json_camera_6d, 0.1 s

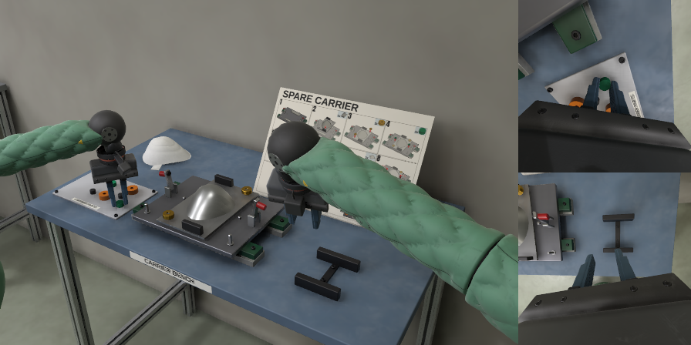R 88 91 985, 15 63 76, 94 16 -31, 37. L -370 74 1342, 1 88 48, -93 18 -32, 19. Base. Camera 726, -1 -88 -48
{"right": {"position": [0.088, 0.091, 0.985], "rotation": [0.323, -0.761, 0.563, 0.935, 0.164, -0.314], "gripper": 0.037}, "left": {"position": [-0.370, 0.074, 1.342], "rotation": [0.369, 0.443, -0.817, -0.929, 0.184, -0.320], "gripper": 0.019}, "base": [0.000, 0.000, 0.000]}

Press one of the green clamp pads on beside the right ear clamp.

{"right": {"position": [0.088, 0.091, 0.985], "rotation": [0.323, -0.761, 0.562, 0.935, 0.164, -0.314], "gripper": 0.037}, "left": {"position": [-0.369, 0.057, 1.333], "rotation": [0.393, 0.436, -0.809, -0.920, 0.195, -0.341], "gripper": 0.014}, "base": [0.000, 0.000, 0.000]}
